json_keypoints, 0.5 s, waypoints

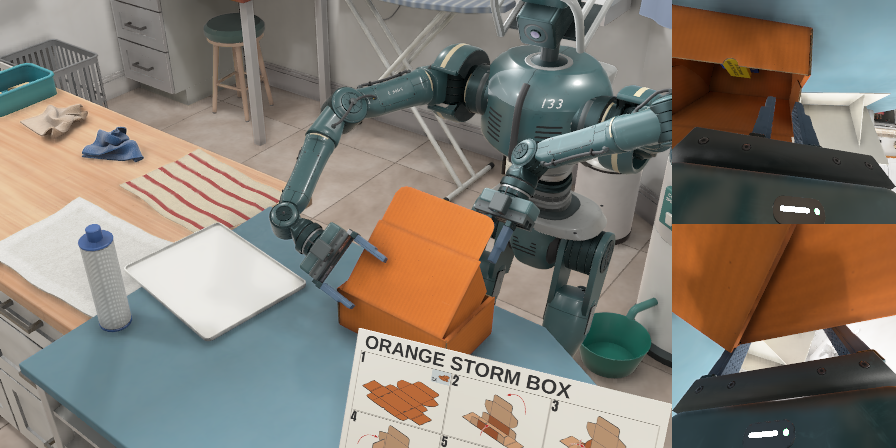R 610 -59 125, -2 95 -30, -70 20 68, 100. L 440 108 164, 74 0 -68, 7 99 8, 25. Base. Camera 1574 720 1086, -63 -55 -55, -64 77 -4
{"right": {"points": [612.4, -173.8, 161.6, 652.0, -71.6, 84.1, 567.8, -47.3, 166.4]}, "left": {"points": [352.0, 107.5, 244.8, 442.0, 130.3, 165.5, 438.9, 85.7, 161.9]}, "base": [0.0, 0.0, 0.000]}

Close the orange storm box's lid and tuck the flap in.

{"right": {"points": [612.2, -174.0, 161.3, 651.9, -71.9, 83.8, 567.5, -47.5, 165.8]}, "left": {"points": [364.2, 78.1, 288.5, 432.3, 84.5, 189.4, 425.6, 66.0, 185.6]}, "base": [-0.1, 0.0, 0.000]}
